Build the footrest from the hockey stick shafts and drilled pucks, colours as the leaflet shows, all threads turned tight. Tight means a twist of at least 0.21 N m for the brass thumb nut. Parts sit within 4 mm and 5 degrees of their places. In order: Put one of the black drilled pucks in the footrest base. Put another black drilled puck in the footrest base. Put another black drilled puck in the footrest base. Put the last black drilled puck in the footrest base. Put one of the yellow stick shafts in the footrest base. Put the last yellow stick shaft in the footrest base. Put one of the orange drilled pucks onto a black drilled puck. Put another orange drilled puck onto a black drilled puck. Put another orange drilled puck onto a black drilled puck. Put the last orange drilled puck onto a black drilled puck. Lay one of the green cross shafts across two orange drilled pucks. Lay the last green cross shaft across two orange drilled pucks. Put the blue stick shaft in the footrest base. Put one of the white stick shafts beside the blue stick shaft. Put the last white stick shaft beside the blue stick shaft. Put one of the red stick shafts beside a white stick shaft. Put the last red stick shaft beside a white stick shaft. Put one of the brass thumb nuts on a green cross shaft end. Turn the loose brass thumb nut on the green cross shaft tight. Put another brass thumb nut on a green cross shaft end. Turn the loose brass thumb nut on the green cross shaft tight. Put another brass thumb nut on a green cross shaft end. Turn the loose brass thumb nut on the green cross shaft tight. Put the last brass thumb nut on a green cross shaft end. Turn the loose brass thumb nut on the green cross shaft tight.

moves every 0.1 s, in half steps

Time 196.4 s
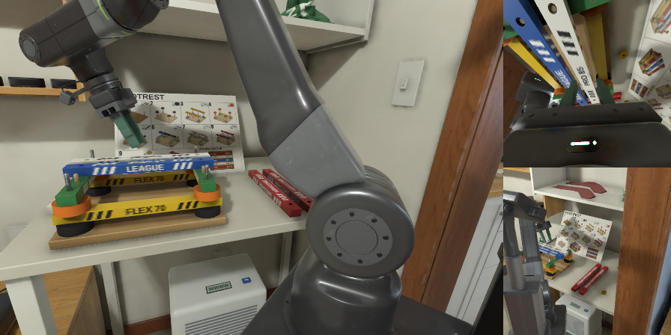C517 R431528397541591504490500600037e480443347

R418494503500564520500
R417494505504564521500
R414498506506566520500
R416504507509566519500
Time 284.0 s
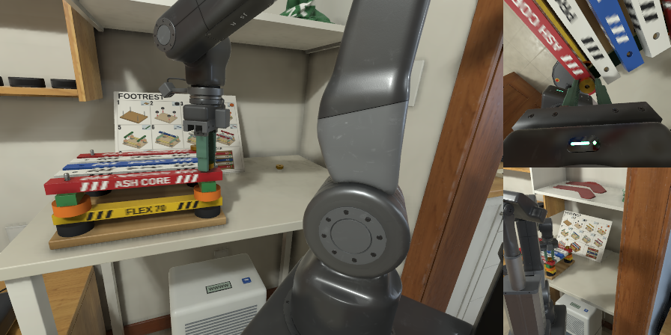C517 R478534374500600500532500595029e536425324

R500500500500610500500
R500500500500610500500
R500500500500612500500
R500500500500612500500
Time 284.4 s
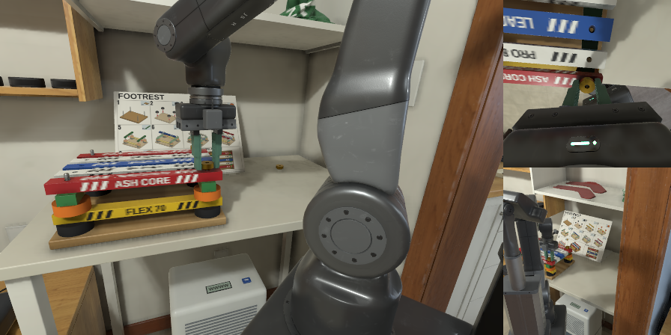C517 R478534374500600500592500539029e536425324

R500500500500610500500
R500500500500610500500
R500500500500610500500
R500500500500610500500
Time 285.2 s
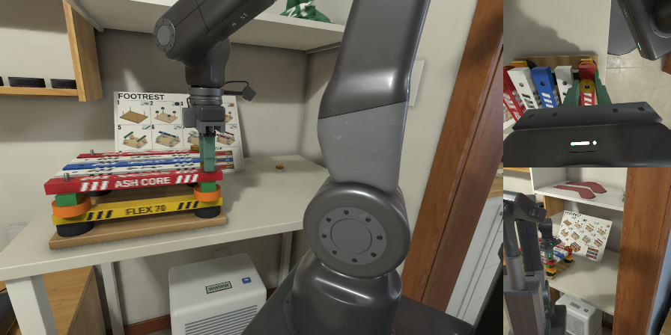C517 R478535374500600500528500404029e536425324

R500500500500612500500
R500500500500586500500
R500500500500540500500
R500500500500510500500
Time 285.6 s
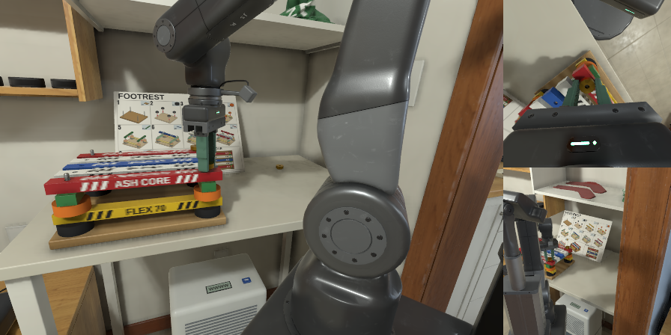C517 R478535374500600500479500402029e536425324

hold
hold
R500500500500500500510
R500500500500500500509
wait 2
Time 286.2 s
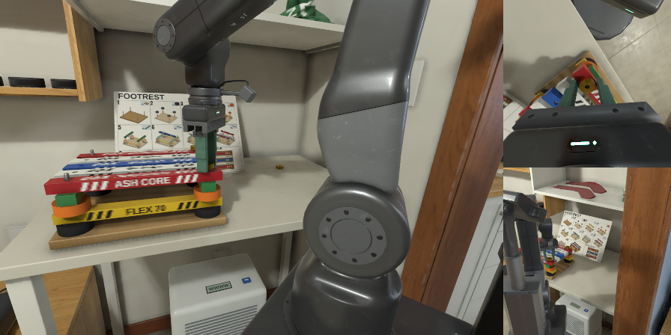C517 R478535374500600500478500402039e536425324

hold
hold
R500500500500474500500
R500500500500430500500
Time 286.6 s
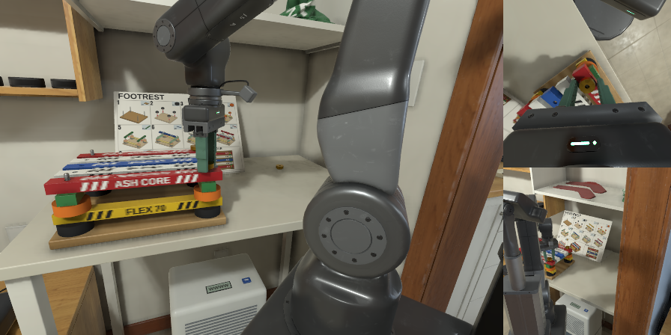C517 R478535374500600500486500401038e536425324

R500500500500400500500
R500500500500390500500
R500498500500390500500
R500498500500390500500
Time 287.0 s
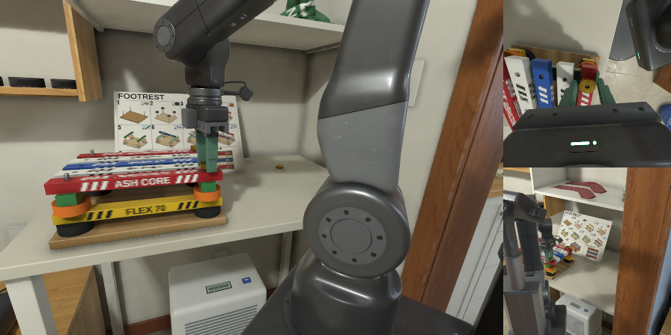C517 R477535374500600500561500421038e536425324

R500500500500388500500
R500500500500388500500
R501500498498390499500
R501500498500390500500
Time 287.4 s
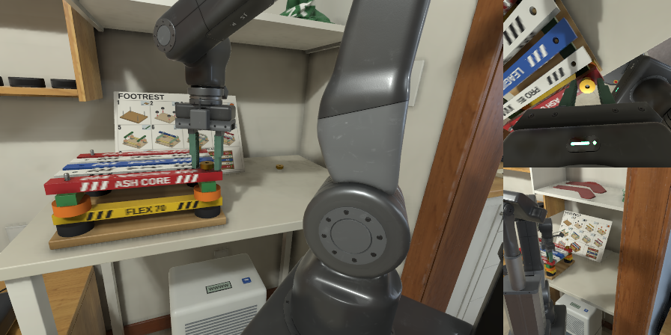C517 R477535374500600500600500494038e536425324

R500500500500390500500
R502500501500390500500
R500500500500390500500
R500500500501388498500
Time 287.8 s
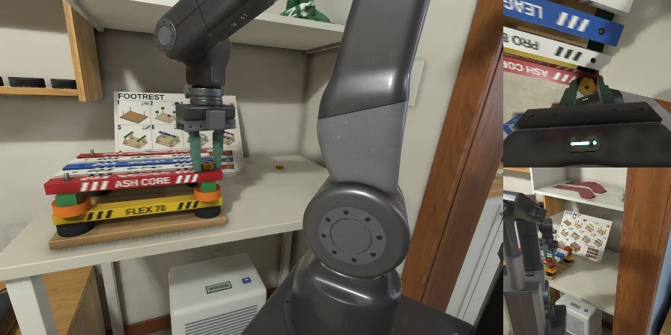C517 R478535374500600500571500570038e536425324

R500500500501388498500
R500500500500390500500
R500498500500390500500
R500498500500390500500
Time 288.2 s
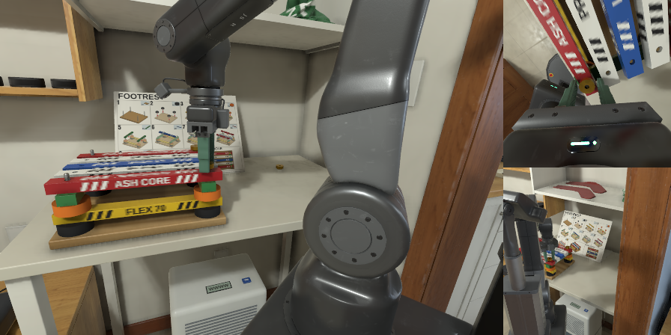C517 R478535374500600500494500600038e536425324

R500500500500390500500
R500500500500390500500
R500500500500388500500
R500500500500388500500
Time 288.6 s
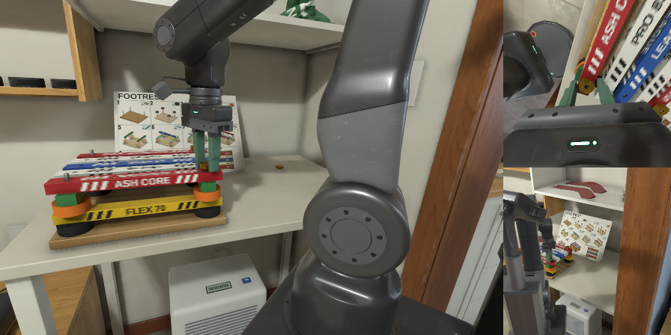C517 R477535374500600500421500562038e535425324

R500500500500390500500
R501500498500390500500
R501498498500390500500
R500498500500390500500
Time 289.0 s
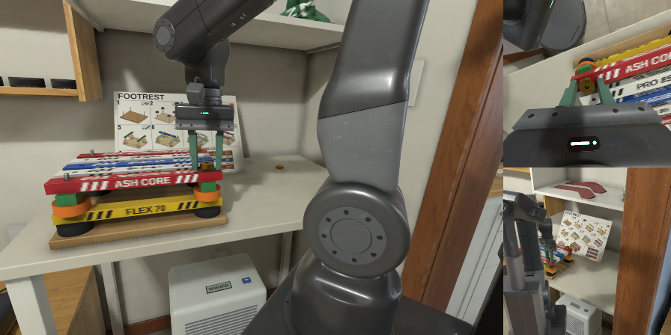C517 R477535374500600500402500482038e536425324

R500500500500414500500
R502500501500460500500
R502500501500490500500
R500500500
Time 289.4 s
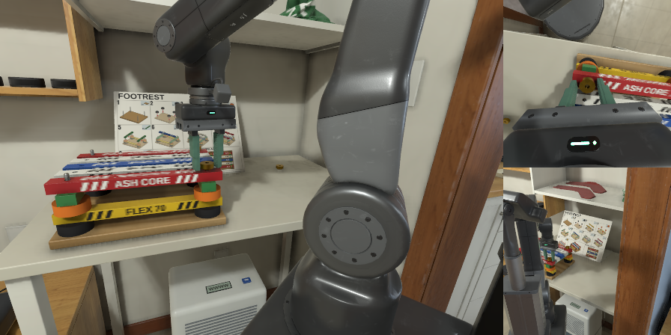C517 R478535374500600500416500446038e536425324

hold
R500500500500502500462
hold
hold
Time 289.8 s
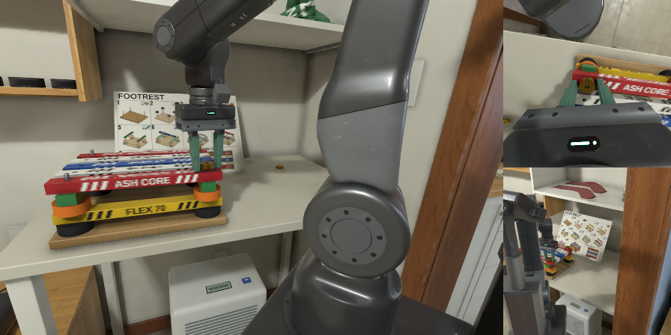C517 R478535374500600500416500446038e535425324

hold
hold
hold
R500500500500524500500
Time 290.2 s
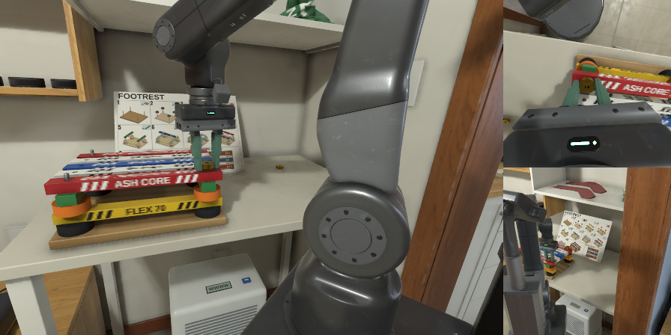C517 R477535374500600500416500446029e535425324

R500500500500570500500
R500500500500600500500
R500500500500608500500
R500500500502610501500
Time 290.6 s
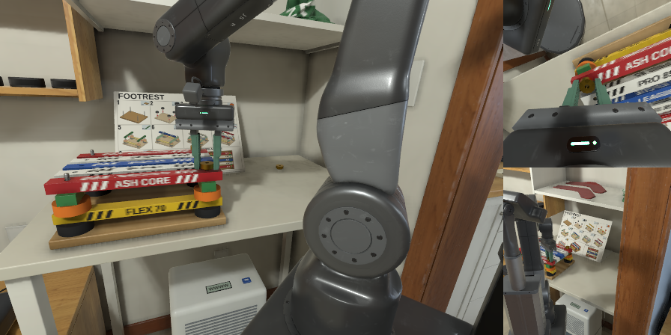C517 R478535374500600500400500509029e535425324

R500500500502612501500
R500500500500612500500
R500500500499610502500
R500500500500610500500
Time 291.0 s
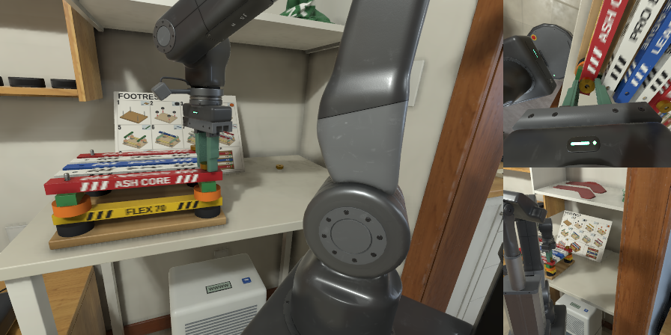C517 R478535374500600500441500581029e536425324

R500500500500612500500
R500500500500610500500
R500500500500610500500
R500500500500612500500
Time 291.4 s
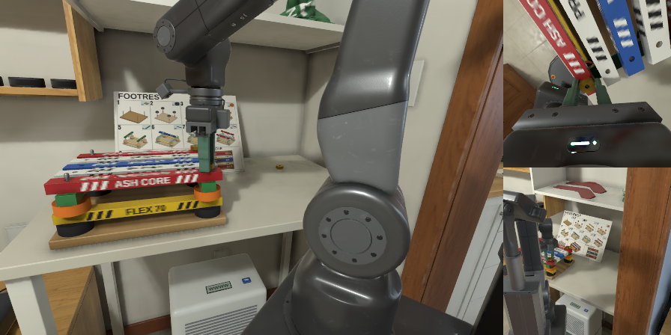C517 R478535374500600500521500598029e536425324

R500500500500612500500
R499500502500610500500
R499500502500610500500
R499500502500610500500
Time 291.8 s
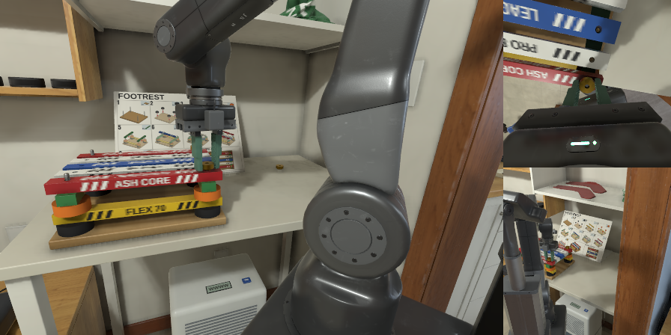C517 R478535374500600500587500549029e535425324

R499500502502610501500
R499500502502612501500
R499500502500612500500
R500500500500610500500
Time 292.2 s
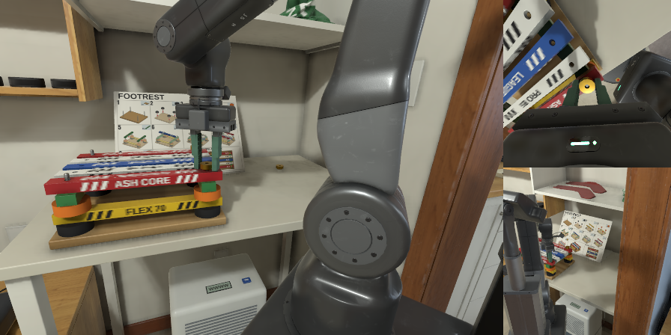C517 R478535374500600500594500467029e535425324

R500500500500610500500
R500500500500610500500
R502500501500612500500
R502500501500612500500
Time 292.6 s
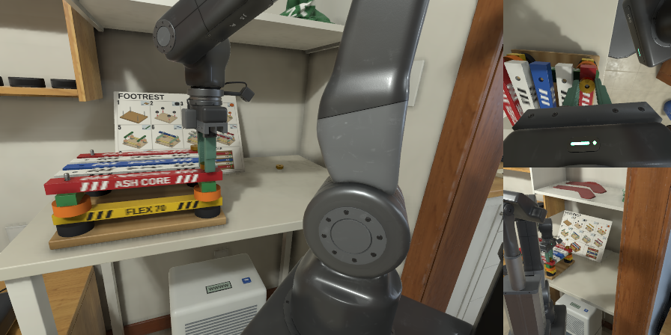C517 R477535374500600500538500407029e535425324

R502500501500610500500
R502500501500586500500
R500500500500540500500
R500500500500510500500
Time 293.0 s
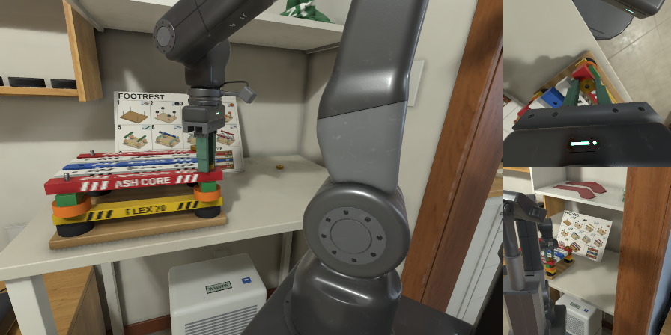C517 R477535374500600500479500402029e535425324

hold
hold
R500500500500500500510
R500500500500500500509
hold
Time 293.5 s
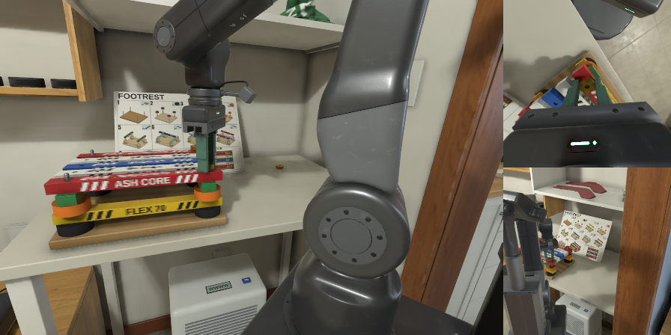C517 R477535374500600500478500402036e535425324

hold
R502498501500474500500
R502498501500430500500
R500500500500400500500
